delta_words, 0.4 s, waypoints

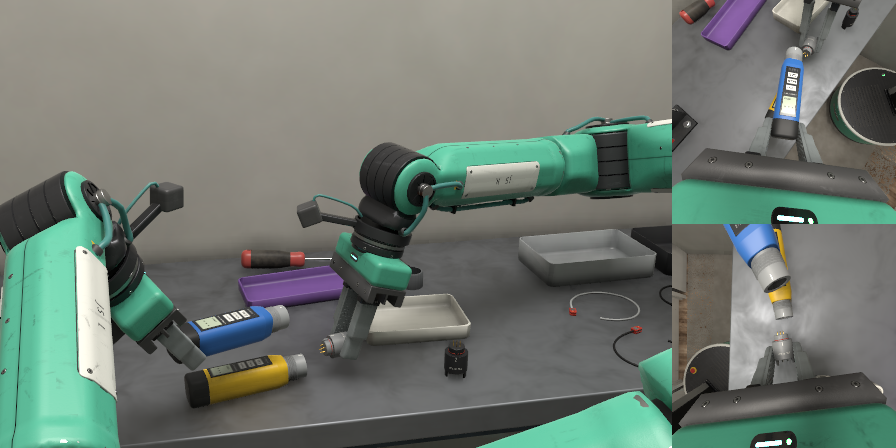R 5 427 769, -31 94 -12, -38 -1 92, 27. L -167 373 668, 35 82 45, 61 17 -78, 34. Camera 469, 0 34 94, 100 1 0

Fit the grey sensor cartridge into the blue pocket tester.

R left 10 up 30 away 15 tipaway 7 ccw 10 tipleft 8 close 26 L up 1 tipaway 0 close 34
